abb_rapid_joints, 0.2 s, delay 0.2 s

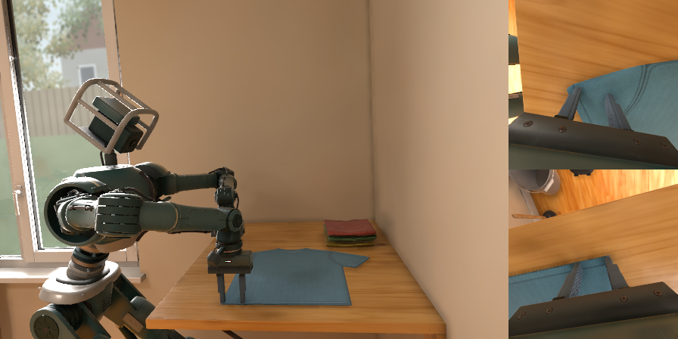R joints 101 44 -111 108 -86 76 -29, 438 -188 15, 0 0 -100, -100 0 0, 42. L joints 87 44 -94 124 84 -86 -10, 360 137 17, 1 0 -100, 100 1 1, 44. Torso joints 265. Base. Camera 662 -1118 451, -15 98 -11, 99 15 -6
T_ROB_R: MoveAbsJ [101.0,44.4,-110.8,107.6,-86.2,75.6,-29.0], vmax, fine, tool0;
T_ROB_R: g_MoveTo 42.1;
T_ROB_L: MoveAbsJ [87.0,43.8,-93.7,123.6,84.5,-86.2,-9.6], vmax, fine, tool0;
T_ROB_L: g_MoveTo 44.4;
Set_torso [264.9];
Set_base [0.0,0.0,0.0];

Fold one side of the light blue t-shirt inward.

T_ROB_R: MoveAbsJ [100.7,44.5,-111.0,107.8,-86.5,75.3,-28.9], vmax, fine, tool0;
T_ROB_R: g_MoveTo 42.0;
T_ROB_L: MoveAbsJ [86.7,43.5,-94.1,123.6,83.8,-86.3,-9.2], vmax, fine, tool0;
Set_base [-0.1,0.1,0.0];
